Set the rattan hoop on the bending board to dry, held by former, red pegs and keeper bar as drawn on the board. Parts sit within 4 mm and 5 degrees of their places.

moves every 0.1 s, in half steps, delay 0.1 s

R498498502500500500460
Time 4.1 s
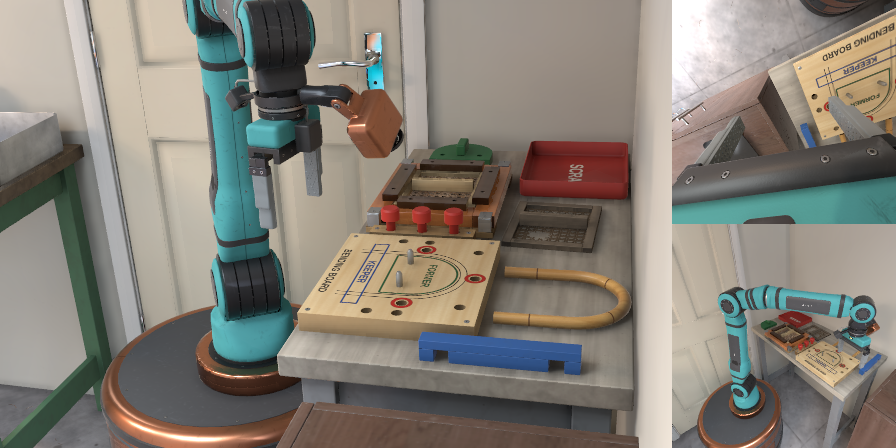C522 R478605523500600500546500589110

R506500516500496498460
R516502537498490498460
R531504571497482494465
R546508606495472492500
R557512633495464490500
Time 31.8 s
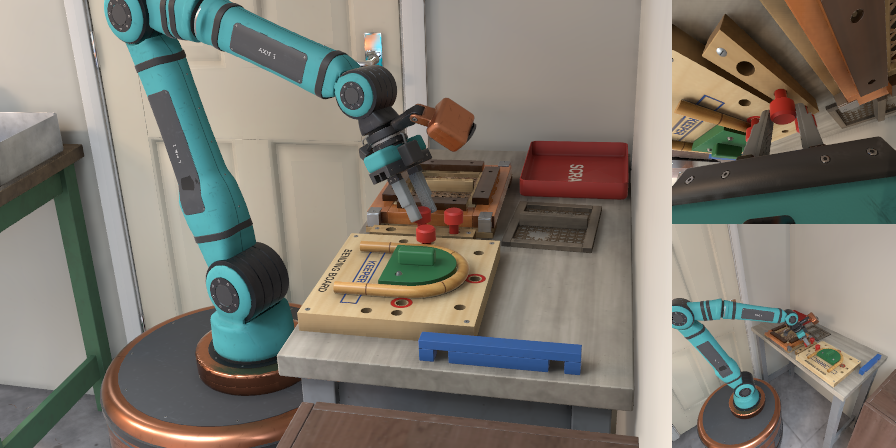C522 R527642599536586465570500572030

R500426498
R501388492
R511380465
R525398423
R537434382
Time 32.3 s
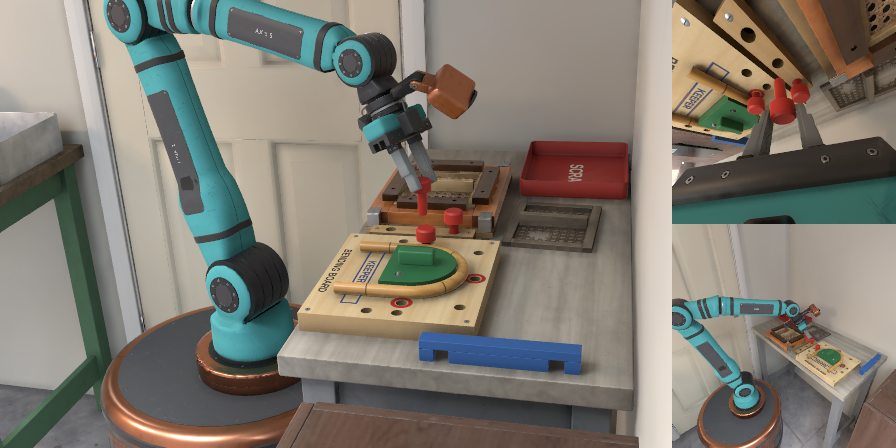C522 R528625597536586465570500572030

R546466353
R549488343
R549504341
R548518347
R542534355
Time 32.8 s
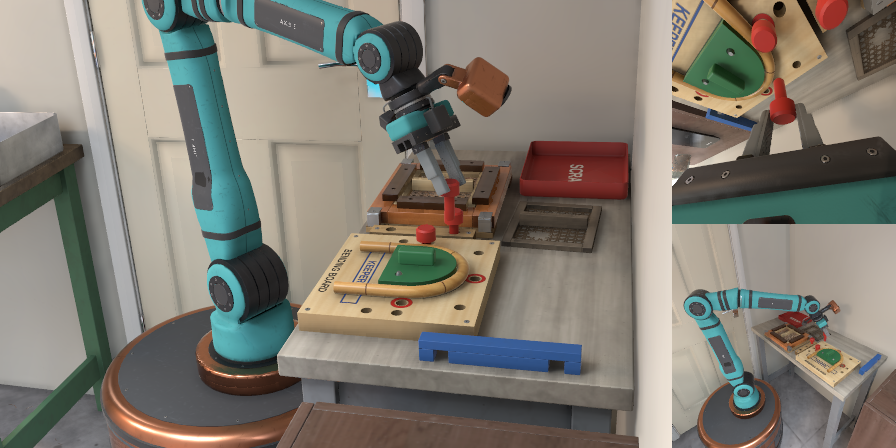C522 R538621566536587466570500572030

R535546384
R523550423
R510540461
hold
hold
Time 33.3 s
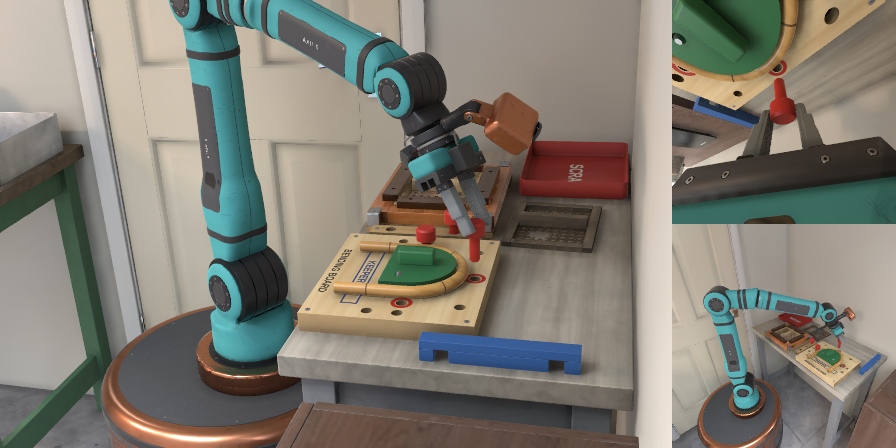C522 R543629550536586465570500572030

hold
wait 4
R498498504
hold
hold
R500510504
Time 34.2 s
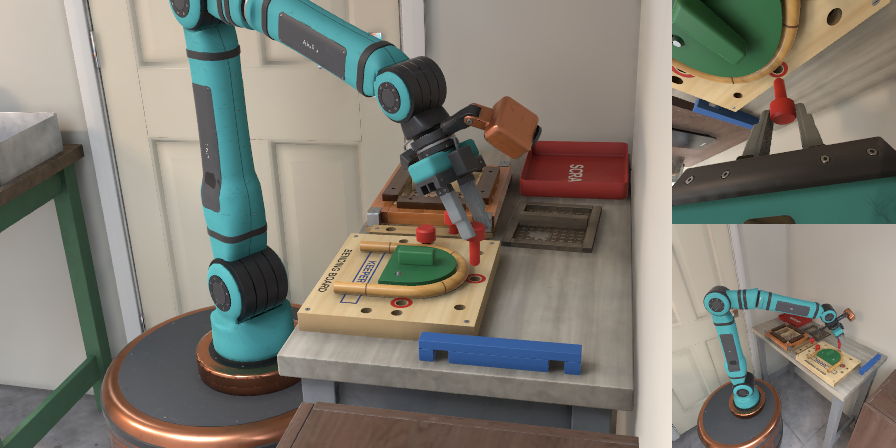C522 R543630550536586465570500572030

R500524504
R500534504500502500500
R498536502
R498536502
R498534502
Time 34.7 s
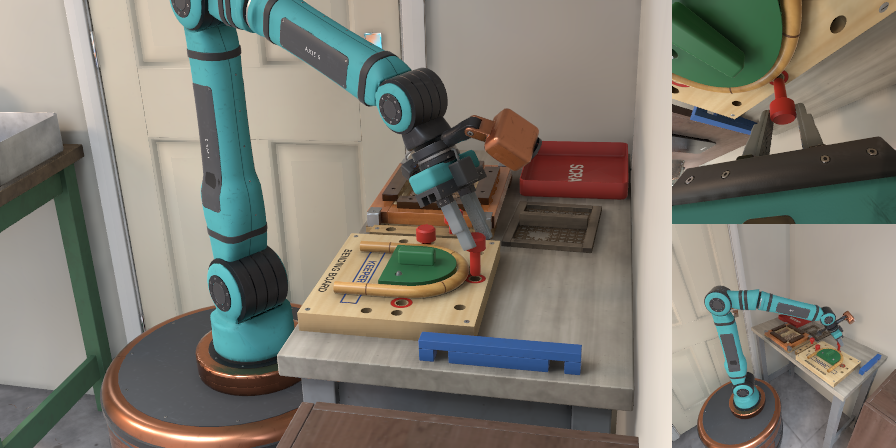C522 R543636551536586465570500571030

R500534502
R500534502
R498526502
R498514502
hold
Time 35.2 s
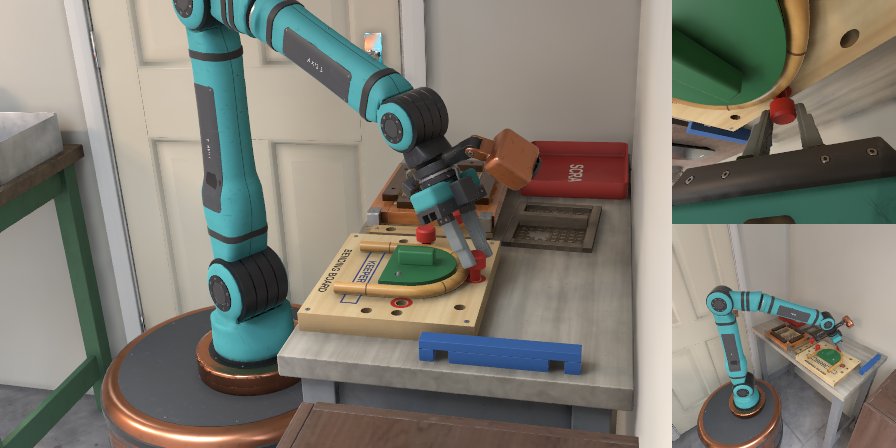C522 R543642550536586464570500571030

hold
R498498502500500500517
hold
hold
hold
